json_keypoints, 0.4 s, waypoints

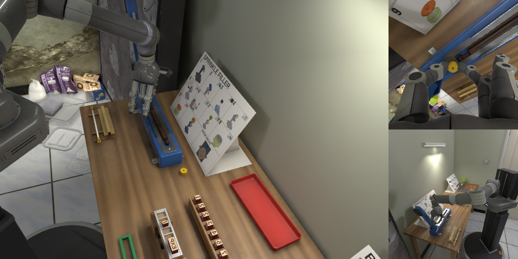R 616 -77 103, 0 0 -100, -98 -18 0, 18, tips 0 -23 176, 30 102 174, 0 19 177, -30 96 176. Base. Camera -217 -700 868, 67 32 -67, 48 -88 6
{"arm": {"points": [616.4, -76.5, 223.3, 634.9, -73.1, 103.2, 597.0, -80.0, 103.3], "thumb": [0.0, -22.7, 175.5], "index": [30.3, 102.3, 173.8], "middle": [0.0, 19.1, 177.1], "ring": [-30.3, 96.4, 175.6]}, "base": [0.0, 0.0, 0.000]}

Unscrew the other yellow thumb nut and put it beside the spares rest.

{"arm": {"points": [598.0, -68.3, 249.6, 609.0, -65.1, 129.6, 586.2, -72.2, 129.7], "thumb": [0.0, -9.6, 170.5], "index": [30.3, 107.6, 169.9], "middle": [0.0, 1.2, 170.1], "ring": [-30.3, 94.0, 175.8]}, "base": [-0.2, 0.0, 0.000]}
